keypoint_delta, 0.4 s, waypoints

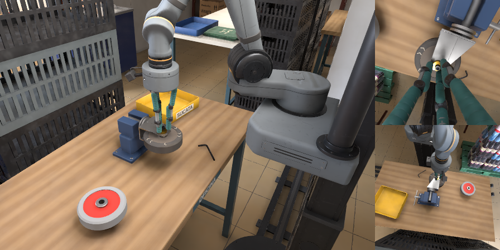R -67 479 717, 0 100 0, -53 0 85, 22. Base. Camera 649, 1 55 83, 100 -2 0

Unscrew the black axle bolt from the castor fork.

R500500500488499511514499488 B500500500
